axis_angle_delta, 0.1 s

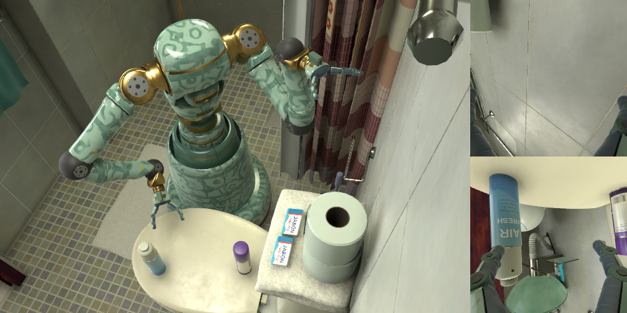R 300 -246 125, 86 -14 -49, 18 98 3, 80, tips 0 -46 96, 0 45 97. L 453 217 619, 98 15 9, -15 99 -8, 83, tips 0 64 87, 0 -64 87. Camera 951 -214 1284, -55 18 -82, 43 90 -9

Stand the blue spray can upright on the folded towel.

right position: -0.4 -3.4 -0.8; rotation: -0.27 -0.74 -0.62 9.2; thumb: 0.0 0.0 0.0; index: 0.0 0.0 0.0
left position: 0.0 0.0 0.0; thumb: 0.0 0.0 0.0; index: 0.0 0.0 0.0
